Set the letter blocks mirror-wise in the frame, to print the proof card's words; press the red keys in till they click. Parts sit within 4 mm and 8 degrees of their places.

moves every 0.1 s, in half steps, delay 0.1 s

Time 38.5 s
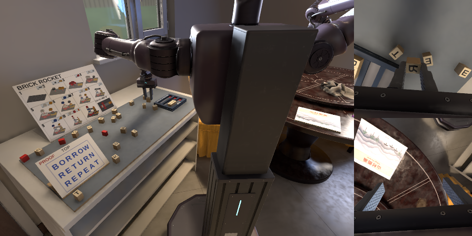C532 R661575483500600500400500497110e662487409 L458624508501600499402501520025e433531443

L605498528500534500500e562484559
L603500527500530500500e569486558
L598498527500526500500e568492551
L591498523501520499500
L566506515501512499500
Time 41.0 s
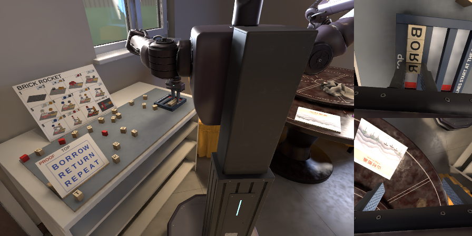C532 R662575483500600500400500497110e662487409 L497633518500600500417500555025e458533463

hold
hold
L497500497500500500510
L497500497500500500506
hold
hold
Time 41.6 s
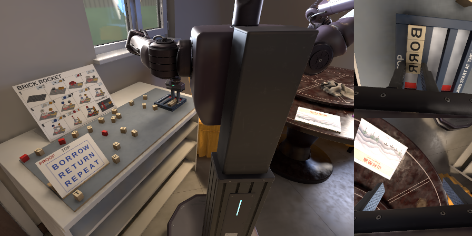C532 R662575483500600500400500497110e662487409 L497633518500600500417500555034e458533463

L500496497
L500482497
L497468497
L493470496
L484480487500502500507
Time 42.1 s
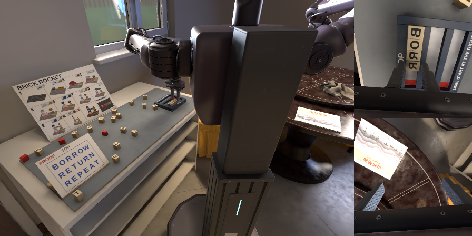C532 R662575483500600500400500497110e662487409 L497629518500600500417500555031e457532462

L463490475500504500500
L442496462500506500500e453488470
L424498449500510500500e439484456
L417498442500512500500
L414500439499514499500
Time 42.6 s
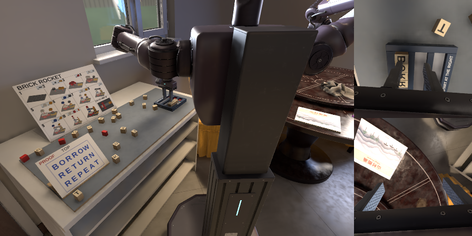C532 R662575483500600500400500497110e662487409 L483627509500600501420499560038e445528455

L414500442499516499500
L414500442500520500500
L412498441500524500500
L412498441500524500500e456498428
L415500441499524501500e463500432
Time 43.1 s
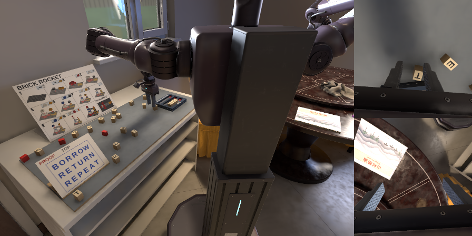C532 R661575483500600500400500497110e662487409 L459627493501600500433500574038e428528435

L415500441499524501500
L414500442500524500500
L414500442500524500500
L415498441500524500500
L415498441500526500500
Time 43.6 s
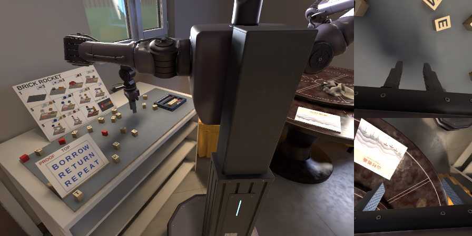C532 R661575483500600500400500497110e662487409 L435627477501600500452500588038e418531413

L414498442500526503500
L414498442500524503500
L417500442500524500500
L415500441500524500500
L415498441500524500500
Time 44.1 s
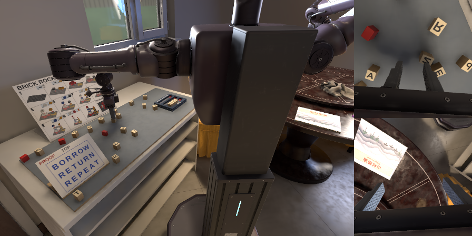C532 R661575483500600500400500497110e662487410 L409627459501600500476500597038e417537390

L415498441499524501500
L417498442500522503500
L415498444501518501500
L417500442500514500500e500490489
L419502445500512500500e499486499
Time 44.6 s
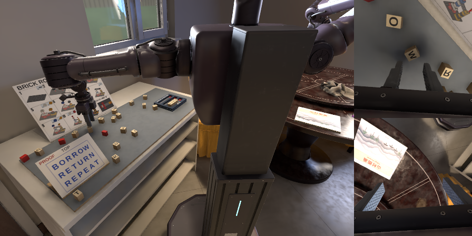C532 R661575483500600500400500497110e662487410 L385628443501600500494500600038e418537382

L428504451499510501500
L446510463500506503500
L469514477501504501500
L487508487
hold
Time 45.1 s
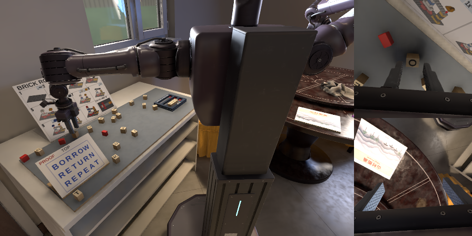C532 R661575483500600500400500497110e661487410 L372630435500600500500500600038e417536383

L501498499
hold
L503500497
L504512499499498501500
L504522499
L504522501500498500500
L504518499
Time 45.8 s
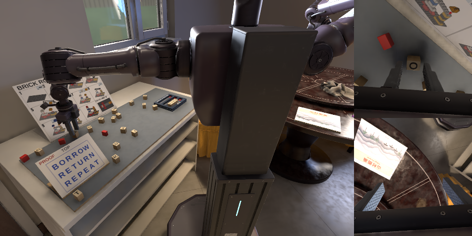C532 R661575483500600500400500497110e662487410 L372633435500600499499501600038e417536384

hold
hold
hold
L501498499501500501462
hold
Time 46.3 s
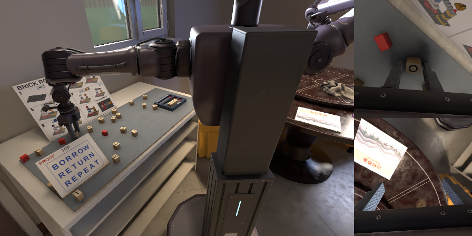C532 R661575483500600500400500497110e662487410 L372636435500600499498501600038e417536385

L501498499500500500500
hold
hold
hold
hold
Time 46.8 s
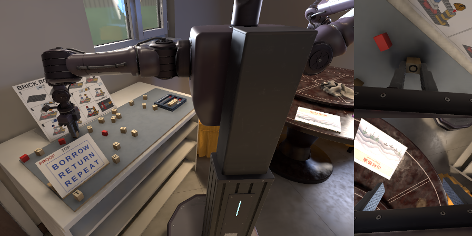C532 R661575483500600500400500497110e662487410 L372636435500600500498500600025e417536385

hold
L501482499
L501462499
L506446500
L513442504
L530460518500496500500e500490494
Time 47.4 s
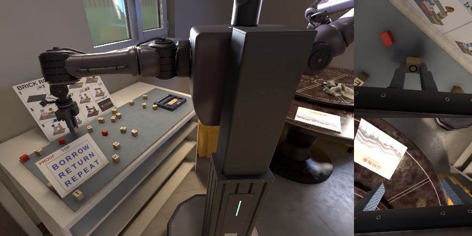C532 R661575483500600500400500497110e662487410 L373626435500600500498500600025e418536381

Re500498503 L551482534500494500500e500482506
L572496549500492500500e497486508
L586500558500490500500
L592498561500486500500
L592498558500484500500
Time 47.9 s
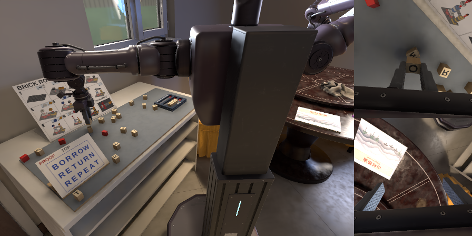C532 R661575483500600500400500497110e662487410 L393624449499600500489500599025e417533384

L591498559501480499500
L591498559501478499500
L591498559500476500500
L588498559500476500500
L589498561499476499500
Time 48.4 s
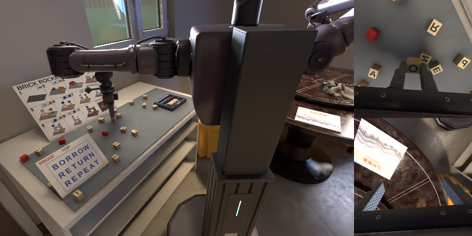C532 R661575483500600500400500497110e662487410 L415624465499600500471500596025e416534393

L591498559499474499500
L589498558501474499500
L589498558503476500500
L591498559500476500500e520504585
L591498559500474500500e527500592
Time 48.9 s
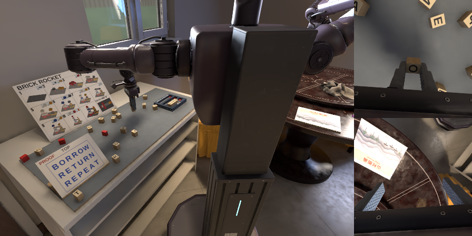C532 R661575483500600500400500497110e662487409 L443624483500600499447501585025e419537417

L589498561500474500500e534494590
Re499500504 L588500559501476499500e541482589
Re499500504 L588498559501476499500e550470589
L588496559500476500500e558466589
L589498558500478500500e569474586
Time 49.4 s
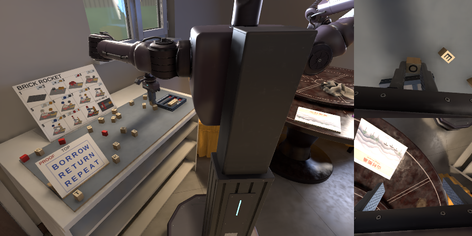C532 R661575483500600500400500497110e662487409 L467624500500600499429501570025e432531441

L591500559501480499500e572482578
L588498559503482500500e578490572
L586496558501484501500e585496568
L583500555500488500500e589506561
L578500552501492499500
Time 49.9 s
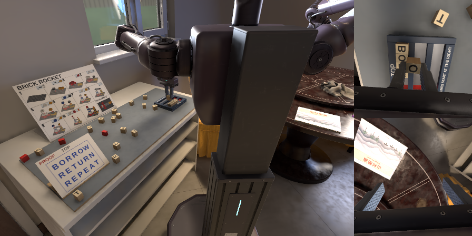C532 R662576483500600500400500497110e662487409 L489624516499600499419500558025e449528457

L558504538501494499500
L534510520
L514506508501498499500
hold
hold
